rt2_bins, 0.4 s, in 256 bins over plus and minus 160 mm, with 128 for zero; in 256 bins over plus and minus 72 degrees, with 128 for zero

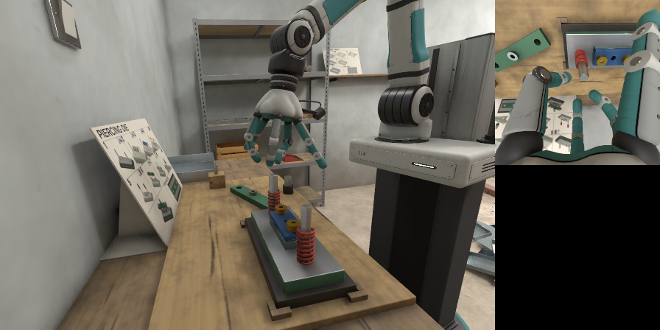R 549 20 992, 23 1 -97, 89 39 22, 43, tips 0 -30 147, 109 -35 133, 17 23 147, -17 24 147, -109 -35 133. Base. Camera 795 458 1112, -38 -89 -26, -91 41 -6

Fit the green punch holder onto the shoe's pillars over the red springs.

0 116 55 127 125 102 117 155 128 123 128 130 127 126 131 132 128 125 132 128 127 128 127 128 128 128
